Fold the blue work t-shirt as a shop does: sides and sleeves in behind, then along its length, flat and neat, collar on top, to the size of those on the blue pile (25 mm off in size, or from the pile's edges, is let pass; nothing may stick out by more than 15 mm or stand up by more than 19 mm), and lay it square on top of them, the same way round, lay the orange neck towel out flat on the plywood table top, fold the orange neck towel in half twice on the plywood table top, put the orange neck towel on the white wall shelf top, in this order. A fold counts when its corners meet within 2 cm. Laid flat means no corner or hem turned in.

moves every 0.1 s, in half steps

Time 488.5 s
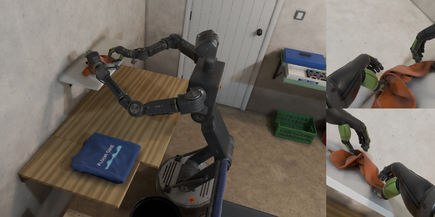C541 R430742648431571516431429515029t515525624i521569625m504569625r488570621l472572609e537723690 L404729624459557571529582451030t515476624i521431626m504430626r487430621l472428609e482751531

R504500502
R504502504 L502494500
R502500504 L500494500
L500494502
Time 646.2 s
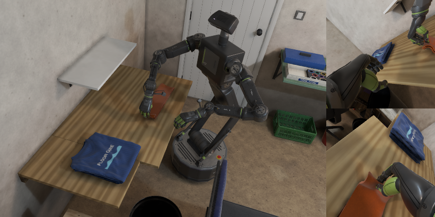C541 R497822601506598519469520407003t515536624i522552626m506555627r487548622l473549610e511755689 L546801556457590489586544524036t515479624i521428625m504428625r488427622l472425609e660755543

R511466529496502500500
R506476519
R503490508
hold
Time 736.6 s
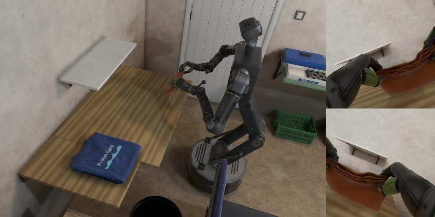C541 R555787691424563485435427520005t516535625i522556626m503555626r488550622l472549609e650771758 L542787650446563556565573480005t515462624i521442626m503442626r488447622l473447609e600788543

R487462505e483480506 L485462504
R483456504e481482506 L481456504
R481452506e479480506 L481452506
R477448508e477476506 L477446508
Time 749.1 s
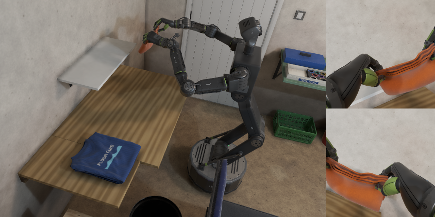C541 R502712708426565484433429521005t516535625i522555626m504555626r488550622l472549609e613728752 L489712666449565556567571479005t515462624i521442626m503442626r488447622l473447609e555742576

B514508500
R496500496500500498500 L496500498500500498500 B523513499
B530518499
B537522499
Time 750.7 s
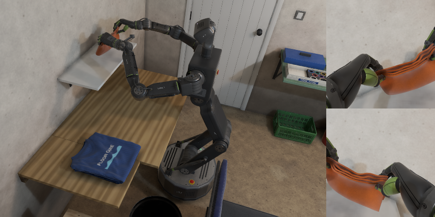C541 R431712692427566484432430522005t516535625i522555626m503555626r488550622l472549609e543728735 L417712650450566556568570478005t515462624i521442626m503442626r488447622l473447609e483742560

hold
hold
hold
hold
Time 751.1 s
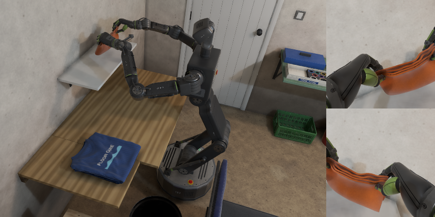C541 R431712692426566484433429522005t516535625i522555626m503555626r488550622l472549609e542728735 L417712650449565556567571478005t515462624i521442626m503442626r488447622l473447609e482742559

hold
hold
hold
hold
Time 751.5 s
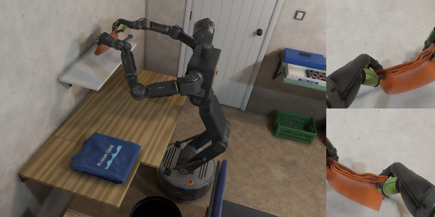C541 R429713692427566484432430522005t516535625i522555626m503555626r488550622l472549609e541728735 L416712651450566556568570478005t515462624i521442626m503442626r488447622l473447609e482742560

hold
hold
hold
hold
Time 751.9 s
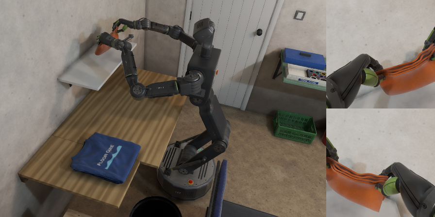C541 R430712692426566484432430522005t516535625i522555626m503555626r488550622l472549609e541728735 L416712650449566556568571478005t515462624i521442626m503442626r488447622l473447609e482742560

hold
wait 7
R502498498
hold
hold
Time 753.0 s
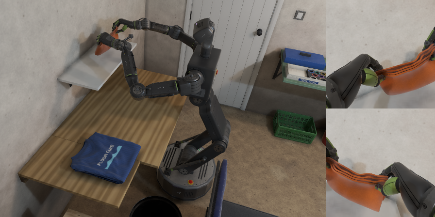C541 R430712692426566484432430522005t516535625i522555626m503555626r488550622l472549609e541728735 L416712650450566556568570478005t515462624i521442626m503442626r488447622l473447609e482742560

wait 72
Lm501515493
hold
hold
hold
hold
hold
hold
hold
hold
hold
hold
hold
hold
hold
hold
hold
hold
hold
hold
hold
hold
hold
hold
hold
hold
hold
hold
hold
hold
hold
hold
hold
hold
hold
hold
hold
hold
hold
hold
hold
hold
hold
hold
hold
hold
hold
hold
hold
hold
hold
hold
hold
hold
hold
hold
hold
hold
hold
hold
hold
hold
hold
hold
hold
hold
hold
hold
hold
R500498500 L500498500
R496498502 L496498502
R490498503 L492498503500500502500
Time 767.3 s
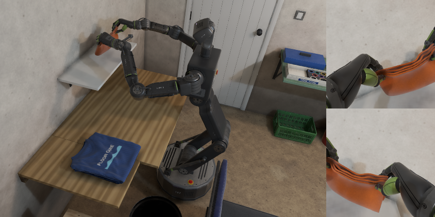C541 R429712692426566484432430522005t516535625i522555626m503555626r488550622l472549609e541728735 L416712651450566556568570478005t515462624i521442626m502442626r488447622l473447609e482742560

R488498503500500502500 L488498503
R487500505 L486500502502500502500
R487502505502500502500 L488500503
R485502504 L486504502502498502500
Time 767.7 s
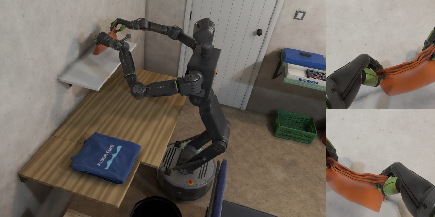C541 R426713693426565484433429521005t516535625i522555626m503555626r488550622l472549609e539729733 L412713652449565556567571479005t515462624i521442626m502442626r488447622l473447609e481742562

R483502504502500502500 L485504504
R483504506500500504500 L483506504500500502500
R483506506500500504500 L483506504500500504500
R485508504 L485508504502498504500
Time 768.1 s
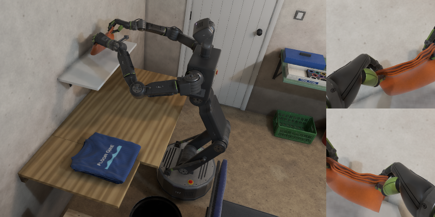C541 R421714695424564484435427521005t516535625i522555626m503555626r488550622l472549609e538730732 L408714653447564556565573479005t515462624i521441626m502442626r488447622l473447609e481742564

R488510503502500502500 L490510503502498504500
R492510501502500504500 L494510501
R496510502502500504500 L496512500502500504500
R498514500 L498516500
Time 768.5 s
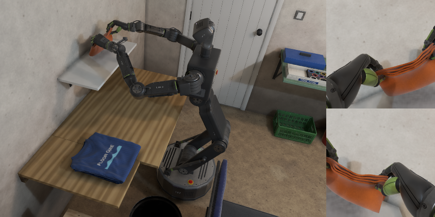C541 R419717695423562485436426520005t516535625i522556626m503555626r488550622l472549609e537732731 L405717654445562556564574480005t515461624i521441626m502442626r488447622l473447609e482745565

R500518500500500502500 L500520500
R502522500 L502520500
R502524500502500502500 L502524498500500502500
R504522498 L504522498
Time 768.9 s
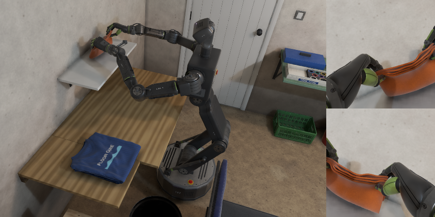C541 R418722696422561485437425520005t516535625i522556626m503555626r488550622l472549609e537736731 L405722654445561556563575480005t515461624i521441626m502442626r488447622l473447609e482748564

R506520497502500502500 L506520497502500502500
R510518497 L513518495502500502500
R515518496500500502500 L515518494
R519516494 L519516494500500502500t506457474
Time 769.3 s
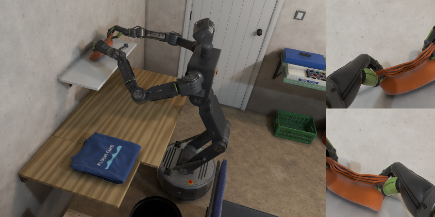C541 R420726695422560485438424519005t516535625i522556626m503555626r488550622l472549609e538740731 L407727653444560557562576481005t515461624i521441626m502442626r488447622l473447609e484753563

R521516492500500502500e511514507 L521516494
R521514492 L521514494502500502500
R519514494502500502500 L519514492
R519512494 L519514492e505512489
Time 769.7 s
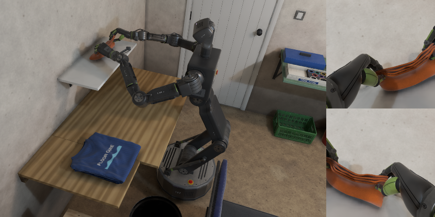C541 R423730694421559485439423519005t516535625i522556626m503555626r488550622l472549609e541744733 L410730652443559557561577481004t515461624i521441626m502442626r488447622l473447609e486758560

R521512492 L521514494e505510489
R523512492 L523510494500500502500
R523510492500500502500 L523508492
R523512492 L523510492
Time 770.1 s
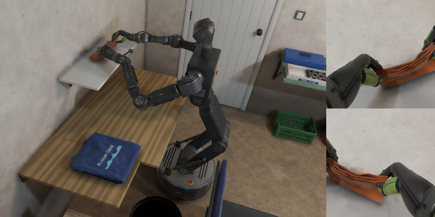C541 R428733693420559486440423519005t516535625i522556626m503555626r488550622l472549609e544747734 L415733651443559557560577481004t515461624i521441626m502442626r488447622l473447609e487760557

R521510492502500502500 L523510492502500502500
R521508492 L521508494
R521506494 L519506494
R521506494 L519504494
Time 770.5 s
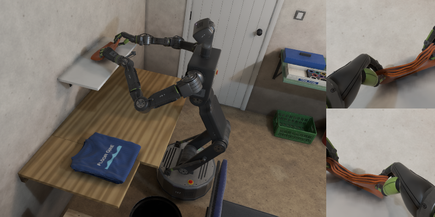C541 R432736691420558486440422519005t516535625i522556626m503555626r488550622l472549609e547750736 L419736650442558557560578482004t515461624i521441626m502442626r488447622l473447609e489764556

R519504494500500502500 L519504494500500502500
R517502494 L517504494
R515504496 L515504494
R513502495 L513502495
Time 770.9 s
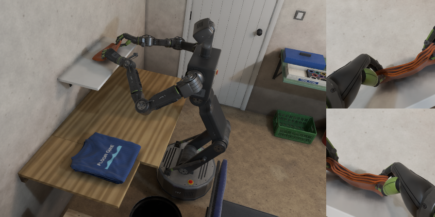C541 R435737690419557486441421519005t516535625i522556626m503555626r488550622l472549609e548752736 L422737649441557557559579482004t516461624i521441626m502442626r488447622l473447609e491766554

R513500495 L512502497
R510500497 L510500497
R508500497 L508500497
hold
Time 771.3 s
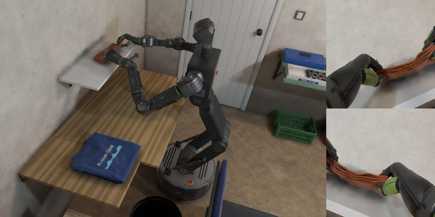C541 R437738690419557486441422519005t516535625i522556626m503555626r488550622l472549609e549753737 L424738648442557557559579481004t516461624i521441626m502442626r488447622l473447609e491767553

R504498498502500502500 L504498498
hold
R502498498
hold
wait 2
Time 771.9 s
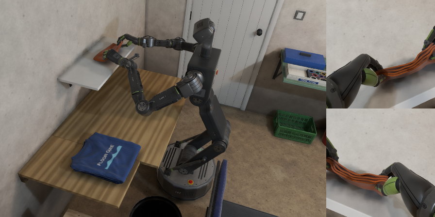C541 R437738690419557486442421518005t516535625i522556626m503555626r488550622l472549609e550753737 L424738648442557557559579481004t516461624i521441626m502442626r488447622l473447609e491767553

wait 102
R504500498 L504498498502500502500
R506502497 L508502497
R508504497500500502500 L511504495502500502500
R510504497 L511506495502500504500
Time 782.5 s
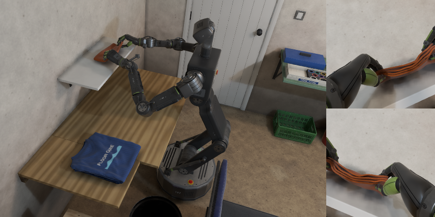C541 R437738690419556486442421518005t516535625i522556626m503555626r488550622l472549609e550754737 L425739648441556558558579482004t516461624i521441626m502442626r488447622l473447609e492769553

R511506495502500504500 L510506497
R511506495 L508506497502500504500
R508508497502500504500 L509508495
R508508499 L508508497502498504500
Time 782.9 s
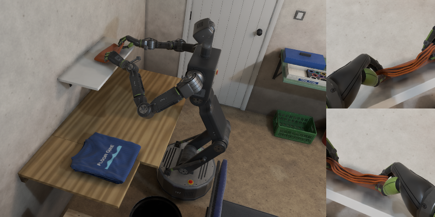C541 R439740689417554487444419518005t516535625i522556626m503555626r488550622l472549609e552757737 L426740647440554558556581483004t516461624i521441626m502442626r488447622l473447609e494771552

R508506497 L508506497
R506504497502500502500 L506504499500500502500
R504502498 L504502498
R502500498500500502500
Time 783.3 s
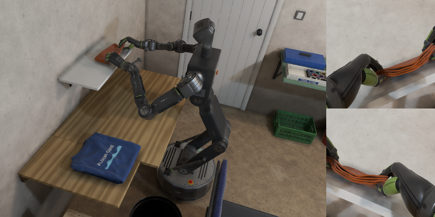C541 R440742689417554487445418517005t516535625i522556626m503555626r488550622l472549609e553758736 L427742647438553558555582483004t516461624i521441626m502442626r488447622l473447609e495773552

hold
hold
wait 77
R502496500t506546474 L500496498t506458475
R500494500t504537482i498481491m501492495r500500498l499505501 L500494500t504468483i499519492m502509495r499498500l499495501
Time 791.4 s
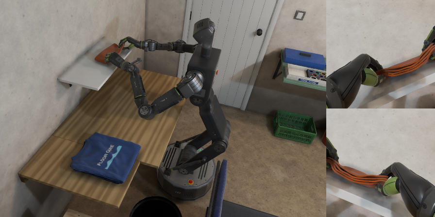C541 R440742689416553487445418517005t516535625i522556626m503555626r488550622l472549609e553759736 L427742647438553558555582483004t516461624i521441626m502442626r488447622l473447609e495773552

R498492500t500510495i499502498m501508499r499512500l497518502 L498492500t501495497i500500498m502494499r500491500l498485502
R498492500t499484500i499518500m500519500r499526500l499526501 L498492500t499521501i500483499m502483499r500480500l499476501
R500492500t498477500i498521499m500516499r500522500l501525499 L500492500t499526500i501481499r501476499
R500492500t499475500i498522499m500519499r501515499 L500492500t499528500i500481499m501482499l501490499
